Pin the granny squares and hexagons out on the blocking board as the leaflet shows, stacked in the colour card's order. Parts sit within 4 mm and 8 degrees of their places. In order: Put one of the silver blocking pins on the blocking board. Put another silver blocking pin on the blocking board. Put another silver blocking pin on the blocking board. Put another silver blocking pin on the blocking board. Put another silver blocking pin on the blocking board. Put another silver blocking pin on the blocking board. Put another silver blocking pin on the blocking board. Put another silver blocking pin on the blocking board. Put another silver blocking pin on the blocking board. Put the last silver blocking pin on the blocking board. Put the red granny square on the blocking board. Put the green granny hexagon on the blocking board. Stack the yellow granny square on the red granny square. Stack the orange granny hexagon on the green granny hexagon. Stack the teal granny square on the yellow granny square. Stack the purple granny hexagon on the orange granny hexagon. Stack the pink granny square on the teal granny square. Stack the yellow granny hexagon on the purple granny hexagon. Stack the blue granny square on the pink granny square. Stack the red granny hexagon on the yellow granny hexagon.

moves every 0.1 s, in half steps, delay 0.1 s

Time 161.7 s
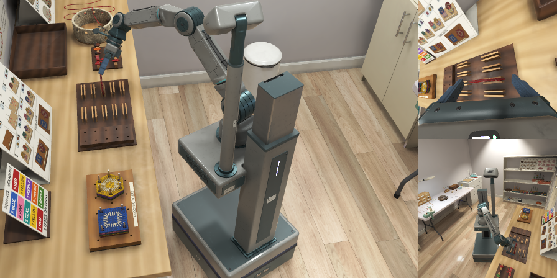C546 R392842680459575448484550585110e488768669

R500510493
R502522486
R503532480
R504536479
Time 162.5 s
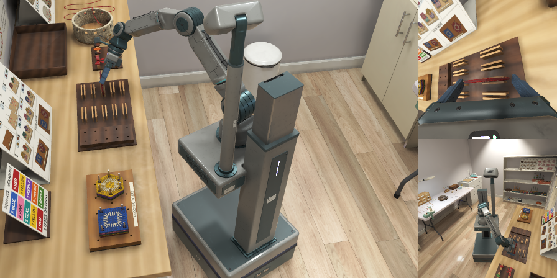C546 R393850675458575448484550585110e488769669

R499500498500500500460
R500500500500500500460
R500500500500500500490
R500496500500500500490
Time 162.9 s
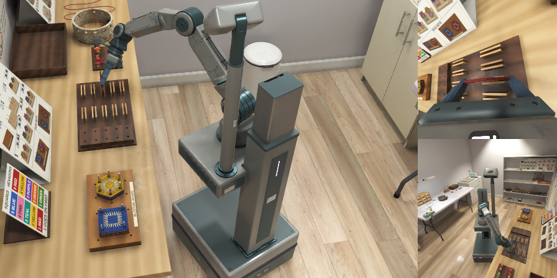C546 R393851674459575448484550585095e488769669

R500474500500500500490
R500448497
R505432474500500497500
R511432444498502494500
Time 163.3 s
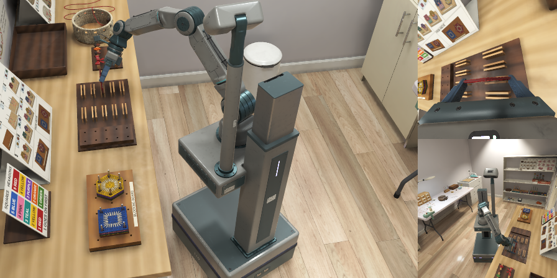C546 R393846674458575448484550585095e489767667

R517458407493510480500
R522486380489518466500
R522502370486522458500
R525502371483524455500
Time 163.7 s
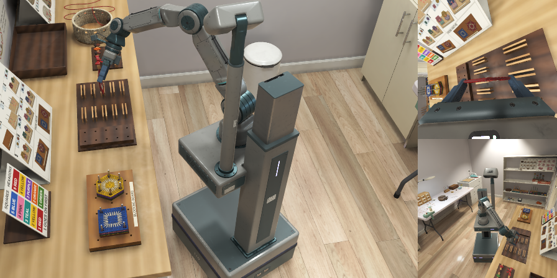C546 R396836656465578448498555583095e492758656

R525502371484524452500
R524502369484524452500
R524504369484524452500
R525504371481526452500e481500452
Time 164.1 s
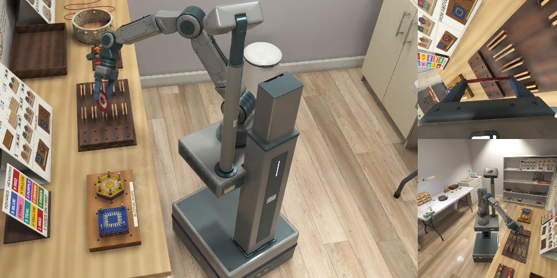C546 R401837627483580443533559573095e490754643

R525502371482526453500
R525502368482524453500
R525502368484524452500
R524504369484526452500
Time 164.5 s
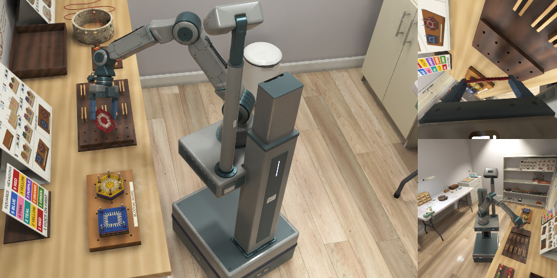C546 R407838598500575434566550556095e486754634

R525502368482526453500
R527502369482526453500
R525504371482526453500
R525504371483524455500
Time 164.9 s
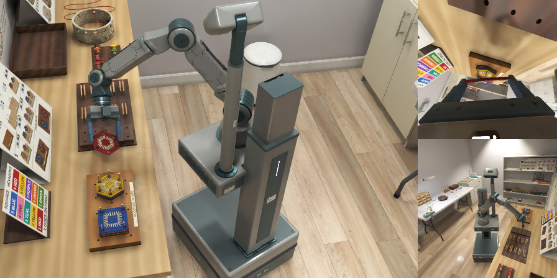C546 R412839569511564424589527536095e481757626

R525502373485522461500
R523504382490518470500
R516516418495510484500
R509526456
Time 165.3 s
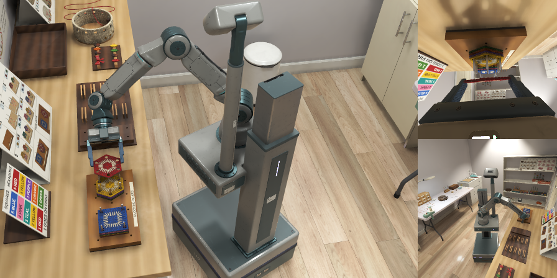C546 R418840542516551416598502520095e476760619

R502518483
R502506496498500501500
hold
hold
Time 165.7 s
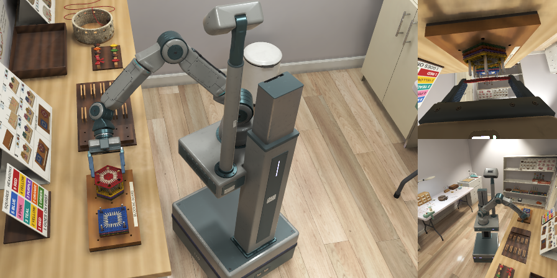C546 R419843535516550415598500518095e474763617

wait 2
R500502500
R502508499
R502518499
R500526500
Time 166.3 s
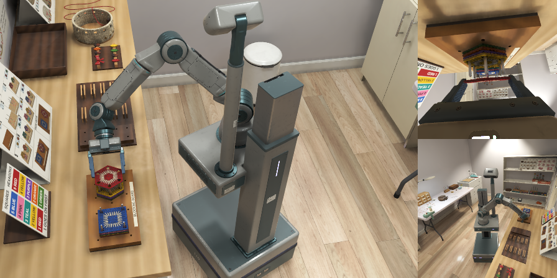C546 R419844536516550415598500518095e473763617

R500534500
R500536500
R500524500
R500510500
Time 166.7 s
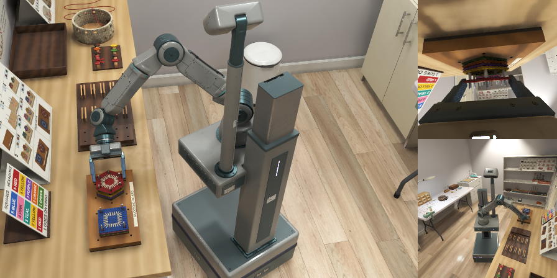C546 R419851535516550415598500518095e470766617

hold
hold
R500500500500500500515
hold
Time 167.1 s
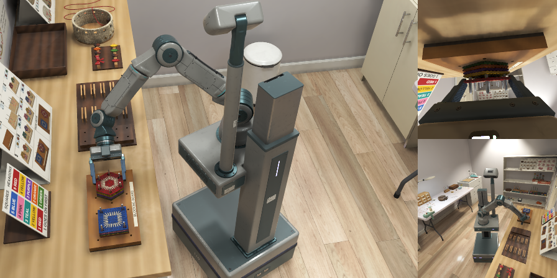C546 R419852535516550415598500518096e469767617

hold
hold
R501490504
R500472510
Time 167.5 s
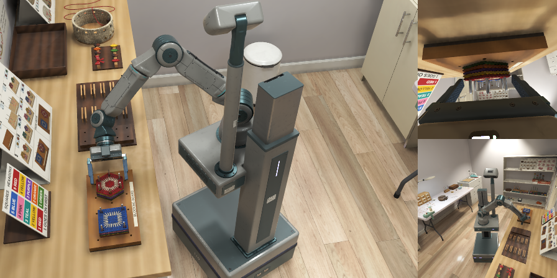C546 R419852535516550415598500518110e469767617

R498448517
R495426526e537464502
R494412532
R494408535
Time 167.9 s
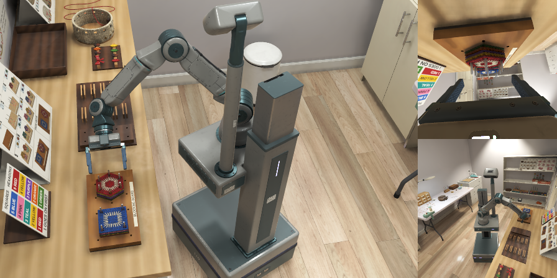C546 R418839540516550415598500518110e475762618

R494422532
R497444522
R498468511
hold
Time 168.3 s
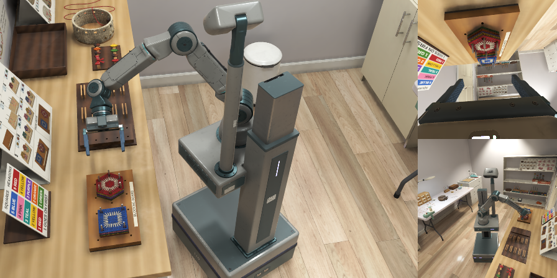C546 R417824546516550415598500518110e482755620

hold
R500500500
hold
hold
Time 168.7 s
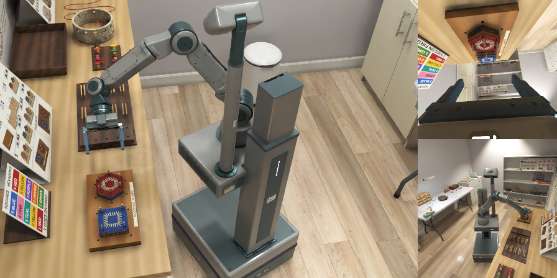C546 R417824546516550415598500518110e483755620

hold
hold
hold
hold
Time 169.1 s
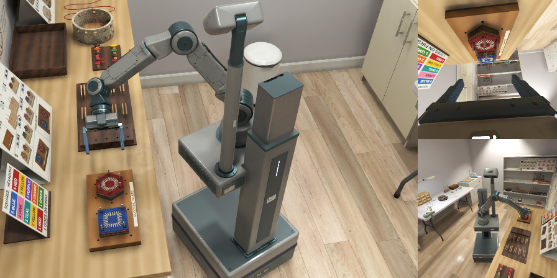C546 R417824546516550415598500518110e483755620

done
